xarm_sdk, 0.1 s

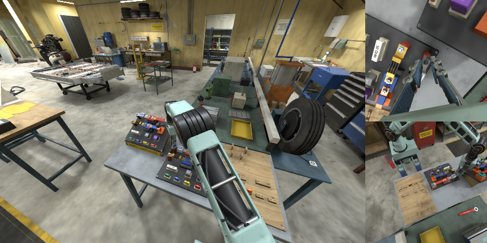R 504 435 89, 0 0 -100, 73 68 0, 22. Base. Camera 1 167 691, 75 30 -59, 37 -93 0
arm.set_servo_cartesian([504.2, 435.4, 89.4, -180.0, 0.1, 133.0])
arm.set_gripper_position(137)
base.move(0.0, 0.0, 0.0)

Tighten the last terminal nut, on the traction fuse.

arm.set_servo_cartesian([504.0, 435.6, 87.0, -180.0, 0.1, 161.6])
base.move(0.0, 0.1, 0.0)
